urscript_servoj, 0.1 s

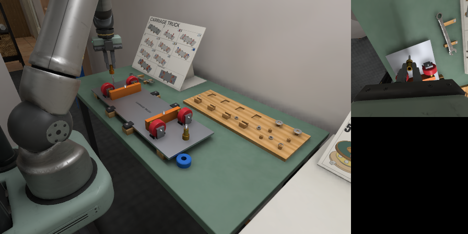R joints -21 32 41 96 -24 61 -6, 371 411 97, 0 0 -100, 97 -24 0, 14. Torso joints 476. Base. Camera 27 -465 423, 53 65 -55, 78 -62 1
servoj([-0.3708, 0.5622, 0.7184, 1.6725, -0.4123, 1.0641, -0.1116])
rq_move(224)
set_torso([0.476])
set_base([0.000, 0.000, 0.0000])

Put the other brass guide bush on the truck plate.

servoj([-0.3706, 0.5625, 0.7178, 1.6738, -0.4125, 1.0627, -0.1119])
rq_move(237)
